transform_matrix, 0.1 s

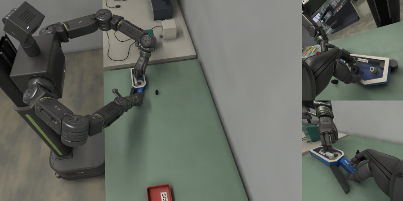R 484 -99 45, -10 63 -77, 97 22 6, 22, tips 13 22 105, 20 56 105, 5 57 105, -9 33 56, -18 33 50. L 526 51 56, 0 0 -100, 61 79 -1, 36, tips 13 -15 105, 20 -64 105, 5 -64 106, -8 -34 55, -18 -33 50. Base. Camera 538 -912 1080, 2 60 -80, 99 -12 -6
right matrix: -0.204 0.974 -0.097 0.484 0.744 0.219 0.631 -0.099 0.636 0.056 -0.770 0.045; gripper: 0.022; thumb: 0.013 0.022 0.105; index: 0.020 0.056 0.105; middle: 0.005 0.057 0.105; ring: -0.009 0.033 0.056; little: -0.018 0.033 0.050
left matrix: -0.789 0.615 -0.003 0.526 0.615 0.789 -0.005 0.051 -0.001 -0.006 -1.000 0.056; gripper: 0.036; thumb: 0.013 -0.015 0.105; index: 0.020 -0.064 0.105; middle: 0.005 -0.064 0.106; ring: -0.008 -0.034 0.055; little: -0.018 -0.033 0.050
base: 0.000 0.000 0.000

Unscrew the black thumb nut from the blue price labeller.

right matrix: -0.199 0.975 -0.102 0.484 0.746 0.218 0.629 -0.099 0.636 0.049 -0.770 0.042; middle: 0.005 0.057 0.106; ring: -0.009 0.034 0.056
left matrix: -0.767 0.642 -0.001 0.527 0.642 0.767 0.001 0.052 0.002 0.000 -1.000 0.056; thumb: 0.012 -0.015 0.105; index: 0.020 -0.063 0.105; middle: 0.005 -0.063 0.106; ring: -0.008 -0.034 0.056; little: -0.018 -0.033 0.049
